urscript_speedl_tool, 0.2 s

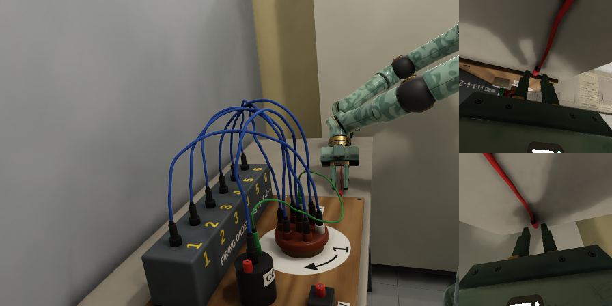R 461 439 1501, 25 71 66, -94 0 35, 23. L 273 439 981, -23 71 -67, 95 0 -32, 23. Base. Camera 1266, -4 29 96, 99 14 0

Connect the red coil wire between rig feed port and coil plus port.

speedl(in_tool([0.025, -0.001, 0.041, 0.02, 0.00, 0.00]), a=5) # right
rq_move(201) # right
speedl(in_tool([0.026, -0.001, 0.038, 0.02, 0.00, 0.01]), a=5) # left
rq_move(201) # left
set_base([0.000, 0.000, 0.00])
